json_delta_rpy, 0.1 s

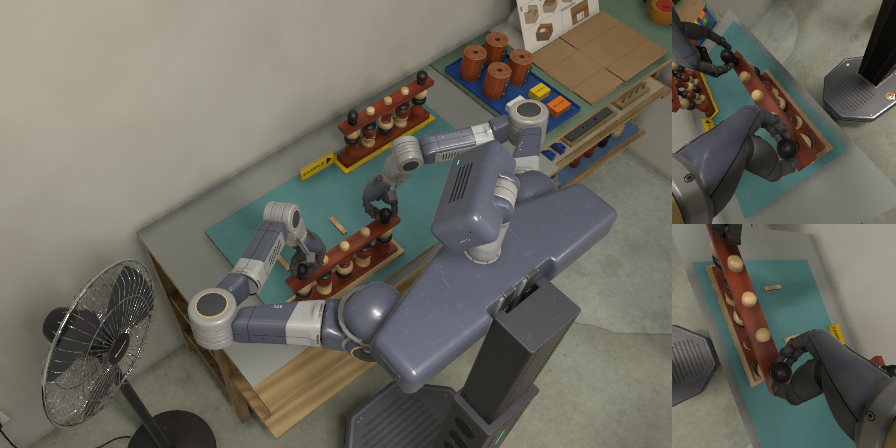R 414 -141 221, -29 -20 -94, 76 55 -35, 27, tips 14 24 124, 24 66 125, 5 66 125, -10 42 56, -22 41 51. L 413 134 222, 4 34 -94, 10 93 34, 28, tips 15 -23 124, 24 -65 125, 6 -67 125, -10 -42 56, -22 -42 51. Base. Camera -302 617 1650, 44 -36 -82, -63 -78 1

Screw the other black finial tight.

{"right": {"position": {"x": 0.0, "y": -0.5, "z": -0.1}, "rotation": {"roll": 0.0, "pitch": 0.0, "yaw": -12.5}, "grip": 0.13}, "left": {"position": {"x": -0.9, "y": 0.5, "z": -0.5}, "rotation": {"roll": 0.0, "pitch": 0.0, "yaw": -12.7}, "grip": 0.14}}
